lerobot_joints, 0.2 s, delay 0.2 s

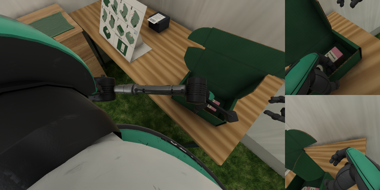R joints -42 123 -6 111 79 42 84, 455 -242 927, 12 90 -42, 99 -12 1, 45, tips 15 17 124, 23 77 125, 6 77 125, -10 40 66, -21 39 60. L joints 31 22 -60 120 14 -86 54, 359 -52 836, -14 -10 -98, -95 29 11, 25, tips 15 -26 125, 23 -67 126, 7 -66 125, -10 -40 66, -22 -39 59. Torso joints 274. Base. Head 35 59. Camera 94 39 1308, 34 30 -89, 57 -82 -5
{"right_j1.pos": -41.7, "right_j2.pos": 122.8, "right_j3.pos": -6.4, "right_j4.pos": 111.2, "right_j5.pos": 78.7, "right_j6.pos": 42.4, "right_j7.pos": 83.7, "right_grip.pos": 47, "right_thumb_x.pos": 15.1, "right_thumb_y.pos": 16.5, "right_thumb_z.pos": 124.5, "right_index_x.pos": 23.4, "right_index_y.pos": 76.9, "right_index_z.pos": 125.3, "right_middle_x.pos": 6.3, "right_middle_y.pos": 76.7, "right_middle_z.pos": 125.4, "right_ring_x.pos": -9.5, "right_ring_y.pos": 40.4, "right_ring_z.pos": 66.2, "right_little_x.pos": -20.9, "right_little_y.pos": 38.7, "right_little_z.pos": 60.1, "left_j1.pos": 30.6, "left_j2.pos": 21.6, "left_j3.pos": -60.3, "left_j4.pos": 119.6, "left_j5.pos": 14.4, "left_j6.pos": -85.7, "left_j7.pos": 54.0, "left_grip.pos": 26, "left_thumb_x.pos": 15.5, "left_thumb_y.pos": -26.3, "left_thumb_z.pos": 124.6, "left_index_x.pos": 23.3, "left_index_y.pos": -66.8, "left_index_z.pos": 125.6, "left_middle_x.pos": 6.9, "left_middle_y.pos": -66.4, "left_middle_z.pos": 124.8, "left_ring_x.pos": -10.1, "left_ring_y.pos": -40.4, "left_ring_z.pos": 66.0, "left_little_x.pos": -21.8, "left_little_y.pos": -39.1, "left_little_z.pos": 59.3, "t1.pos": 273.7, "forward.pos": 0.0, "left.pos": 0.0, "turn_left.pos": 0.0, "pan.pos": 35.1, "tilt.pos": 58.7}

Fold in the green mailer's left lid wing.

{"right_j1.pos": -41.8, "right_j2.pos": 122.8, "right_j3.pos": -6.3, "right_j4.pos": 111.2, "right_j5.pos": 78.7, "right_j6.pos": 42.4, "right_j7.pos": 83.7, "right_grip.pos": 47, "right_thumb_x.pos": 14.9, "right_thumb_y.pos": 16.0, "right_thumb_z.pos": 124.4, "right_index_x.pos": 23.3, "right_index_y.pos": 77.1, "right_index_z.pos": 125.6, "right_middle_x.pos": 6.3, "right_middle_y.pos": 76.7, "right_middle_z.pos": 125.3, "right_ring_x.pos": -9.5, "right_ring_y.pos": 40.3, "right_ring_z.pos": 65.8, "right_little_x.pos": -20.7, "right_little_y.pos": 38.7, "right_little_z.pos": 60.1, "left_j1.pos": 31.0, "left_j2.pos": 21.5, "left_j3.pos": -59.9, "left_j4.pos": 120.5, "left_j5.pos": 14.9, "left_j6.pos": -87.0, "left_j7.pos": 53.9, "left_grip.pos": 27, "left_thumb_x.pos": 15.5, "left_thumb_y.pos": -26.3, "left_thumb_z.pos": 124.6, "left_index_x.pos": 23.3, "left_index_y.pos": -66.7, "left_index_z.pos": 125.6, "left_middle_x.pos": 7.3, "left_middle_y.pos": -65.9, "left_middle_z.pos": 124.3, "left_ring_x.pos": -10.2, "left_ring_y.pos": -40.5, "left_ring_z.pos": 66.4, "left_little_x.pos": -21.6, "left_little_y.pos": -39.1, "left_little_z.pos": 59.7, "t1.pos": 273.7, "forward.pos": 0.0, "left.pos": 0.1, "turn_left.pos": 0.0, "pan.pos": 35.0, "tilt.pos": 58.6}
